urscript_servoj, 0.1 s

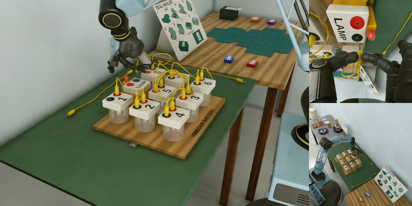R joints -10 23 -3 99 -31 66 27, 704 -52 140, -1 -50 -87, 100 -8 4, 5, tips 0 -16 158, 30 96 176, 0 12 161, -30 96 176. Torso joints 266. Base. Camera 215 894 598, 35 -80 -50, -92 -40 0
servoj([-0.1704, 0.4071, -0.0490, 1.7199, -0.5468, 1.1551, 0.4746])
rq_move(247)
set_thumb([0.000, -0.016, 0.158])
set_index([0.030, 0.096, 0.176])
set_middle([0.000, 0.012, 0.161])
set_ring([-0.030, 0.096, 0.176])
set_torso([0.266])
set_base([0.000, 0.000, 0.0000])

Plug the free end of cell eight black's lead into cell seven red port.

servoj([-0.1666, 0.3828, -0.0468, 1.7037, -0.5432, 1.1832, 0.4406])
rq_move(255)
set_thumb([0.000, -0.008, 0.153])
set_middle([0.000, -0.001, 0.153])
set_ring([-0.030, 0.096, 0.175])
set_base([0.000, 0.000, -0.0001])
